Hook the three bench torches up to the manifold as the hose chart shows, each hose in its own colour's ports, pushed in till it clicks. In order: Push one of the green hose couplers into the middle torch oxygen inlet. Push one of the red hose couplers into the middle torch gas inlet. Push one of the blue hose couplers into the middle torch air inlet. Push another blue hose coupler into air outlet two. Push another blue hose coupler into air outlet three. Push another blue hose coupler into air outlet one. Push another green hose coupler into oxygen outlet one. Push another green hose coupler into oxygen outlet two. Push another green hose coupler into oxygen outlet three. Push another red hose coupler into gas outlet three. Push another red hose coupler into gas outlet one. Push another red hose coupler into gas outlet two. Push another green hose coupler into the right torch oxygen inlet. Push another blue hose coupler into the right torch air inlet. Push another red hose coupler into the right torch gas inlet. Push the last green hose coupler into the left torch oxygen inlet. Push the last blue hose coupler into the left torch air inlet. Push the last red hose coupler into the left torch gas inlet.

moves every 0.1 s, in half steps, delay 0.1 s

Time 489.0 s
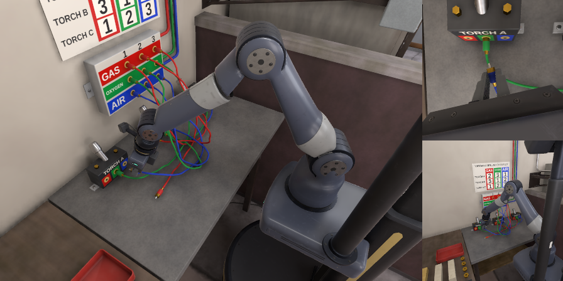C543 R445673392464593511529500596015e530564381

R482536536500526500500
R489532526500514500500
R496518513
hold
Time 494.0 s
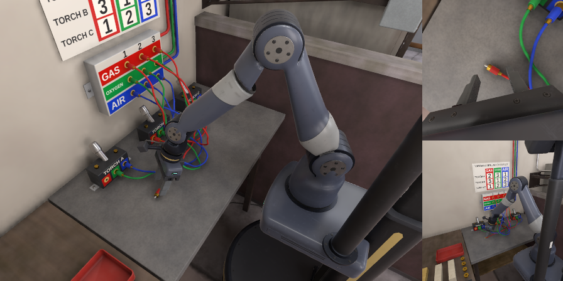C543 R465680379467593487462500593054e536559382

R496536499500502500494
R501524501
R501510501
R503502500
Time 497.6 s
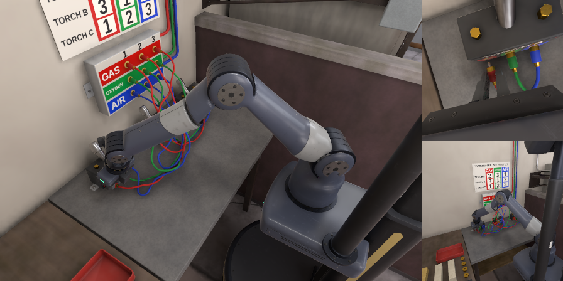C543 R427681385469593518550500587015e515579375

R487496507
R483500512
R480500512
R479500513
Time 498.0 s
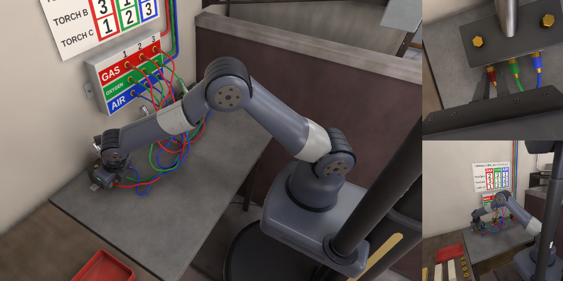C543 R425681385470594518550499587015e514581376

R479500513
hold
R492500506
R496500502
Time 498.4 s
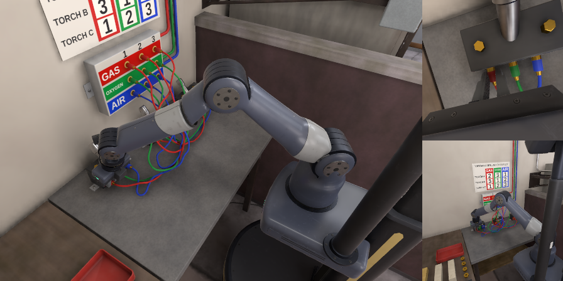C543 R424681386470594518550499587015e513582376

R500500500
R503500500
R503500500
hold
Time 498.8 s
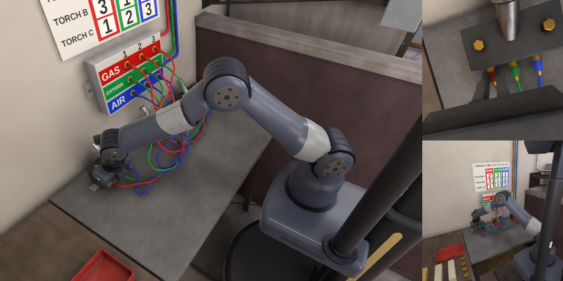C543 R424681386468593519550500587015e514581376

hold
R503500500500500500513
hold
R503498500
hold
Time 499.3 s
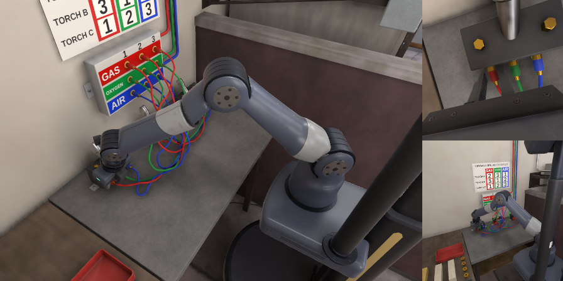C543 R425682386469593519550500587028e514581376

R507484498
R511464494
R521444478500500500507
R531432455
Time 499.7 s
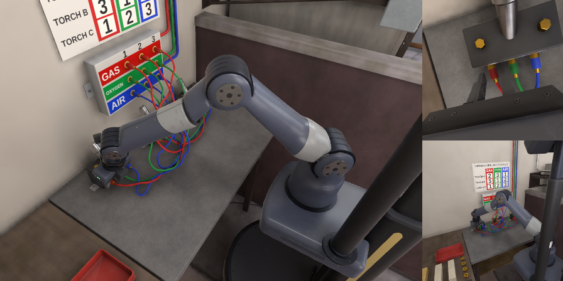C543 R426678385468593519550500587028e516579375

R538428431499500499517
R543432414
R543438411500500500512
R538444420500500500500
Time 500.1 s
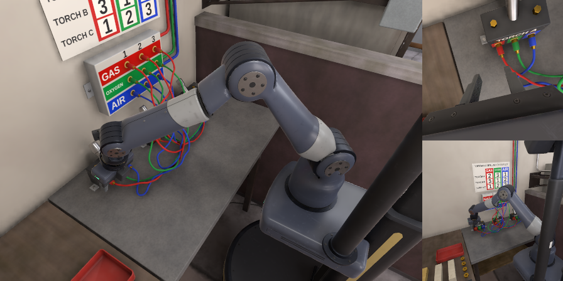C543 R435662368469593518550500587052e528566367

R530456437499500499504
R523468453
R515480473
R507490490
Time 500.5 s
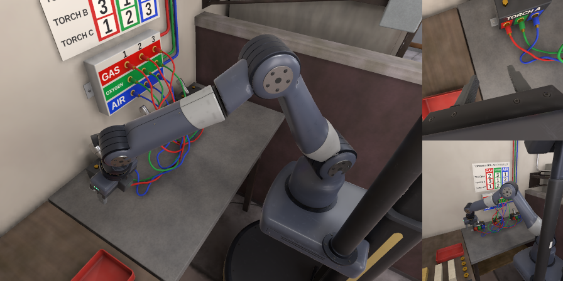C543 R441653355469593518550500587060e533563363

hold
hold
hold
hold
